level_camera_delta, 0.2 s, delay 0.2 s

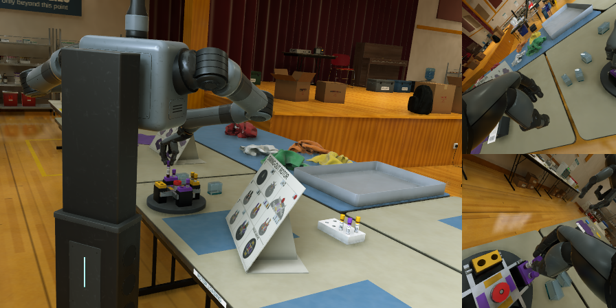R -221 461 1767, -1 100 1, -86 -2 50, 7, tips 16 35 123, 25 58 124, 6 59 125, -14 43 57. L -409 335 1942, 0 100 0, -76 0 -65, 39, tips 17 -19 124, 26 -74 125, 6 -75 124, -13 -40 66. Base. Camera 1425, 2 23 97, 100 -8 0

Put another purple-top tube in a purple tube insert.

R500534500500500500493t502513496i500494498m500493497r500500500 L500500500500500500501t500500500i500500500m500499500r500499499 B500500500
